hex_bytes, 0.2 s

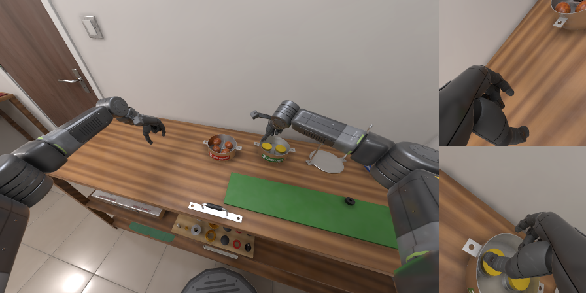R 241 446 543, 4 100 3, 25 -4 97, 31, tips 45 29 123, 17 103 123, 5 46 97, -9 38 78, -21 38 64. L -291 441 533, 0 100 0, -57 0 -82, 35, tips 15 -12 124, 15 -81 125, 6 -43 74, -10 -40 66, -21 -39 60. Base. Head -6 39. Camera 539, 0 68 73, 100 -1 0

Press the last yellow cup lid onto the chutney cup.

800800800800800800A83804A3E65F8408CE76B80ABC37797B9C3F87570EB40961800800800800800800A13800800800800800800800800800800800800800800800800800800800800
